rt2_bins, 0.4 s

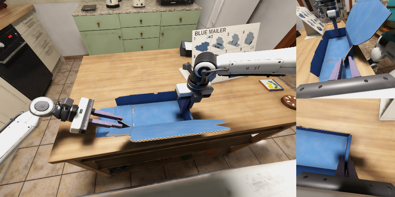R 417 -228 886, 0 0 -100, -3 -100 0, 9. L 392 78 902, -7 -85 -53, -100 8 0, 25. Base. Head -9 52. Camera 144 -11 1358, 62 -9 -78, -15 -99 0

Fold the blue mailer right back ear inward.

0 128 128 128 128 128 128 255 144 85 128 147 126 86 206 128 128 128 128 128
